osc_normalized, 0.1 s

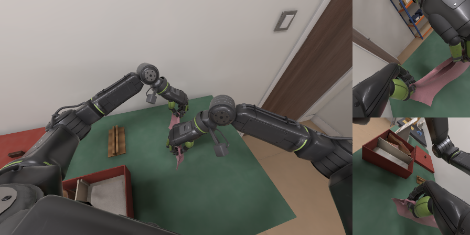R 332 65 157, -1 1 -100, -27 96 1, 0, tips 15 43 122, 21 58 125, 4 59 124, -13 54 121, -28 56 109. L 501 112 156, 0 -1 -100, -26 97 -1, 0, tips 16 -43 122, 21 -56 125, 5 -52 124, -13 -49 121, -27 -51 110. Base. Head 14 49. Camera 100 21 619, 63 16 -76, 25 -97 0

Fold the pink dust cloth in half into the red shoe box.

[0.000, 0.000, 0.000, 0.000, 0.000, 0.000, 1.00, 0.000, 0.000, 0.000, 0.000, 0.000, 0.000, 0.000, 0.000, 0.000, 0.000, 0.000, 0.000, 0.000, 0.000, 0.000, 0.000, 0.000, 0.000, 0.000, 0.000, 0.000, 1.00, 0.000, 0.000, 0.000, 0.000, 0.000, 0.000, 0.000, 0.000, 0.000, 0.000, 0.000, 0.000, 0.000, 0.000, 0.000, -0.003, 0.000, 0.001, 0.000, 0.000]
